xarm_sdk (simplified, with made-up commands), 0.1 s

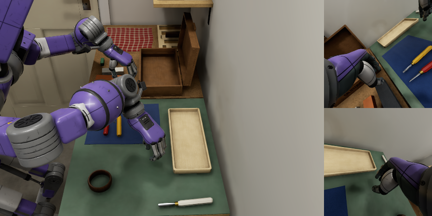R 596 -161 913, 0 1 -100, 74 -68 -1, 24, tips 15 27 125, 21 66 125, 4 66 125, -12 66 121. L 482 176 937, -1 -5 -100, -99 15 0, 26, tips 16 -27 123, 21 -67 125, 4 -69 125, -12 -71 122. Base. Camera 593 -787 1634, 4 75 -66, 100 -3 2
right.set_servo_cartesian([596.2, -160.7, 912.5, -179.6, -0.2, 47.5])
right.set_gripper_position(209)
right.move_thumb(15.1, 27.3, 124.6)
right.move_index(20.6, 66.2, 125.3)
right.move_middle(3.6, 65.5, 125.1)
right.move_ring(-12.3, 66.3, 121.4)
left.set_servo_cartesian([482.2, 176.3, 936.7, 179.8, -2.7, -98.6])
left.set_gripper_position(231)
left.move_thumb(15.8, -27.3, 123.5)
left.move_index(20.9, -67.3, 125.0)
left.move_middle(4.2, -69.5, 124.8)
left.move_ring(-12.4, -71.0, 121.6)
base.move(0.0, 0.0, 0.0)

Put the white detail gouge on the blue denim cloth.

right.set_servo_cartesian([627.4, -205.9, 911.5, -180.1, 0.2, 35.5])
right.set_gripper_position(213)
right.move_thumb(15.1, 27.0, 123.7)
right.move_index(20.5, 66.3, 125.2)
right.move_middle(3.6, 65.6, 125.1)
right.move_ring(-12.3, 66.5, 121.4)
left.set_servo_cartesian([482.2, 176.3, 936.7, 179.8, -2.8, -98.6])
left.set_gripper_position(237)
left.move_thumb(14.8, -23.3, 124.5)
left.move_index(20.9, -70.3, 125.0)
left.move_middle(4.2, -70.5, 124.8)
left.move_ring(-12.5, -71.5, 121.7)
base.move(-0.1, -0.2, 0.0)
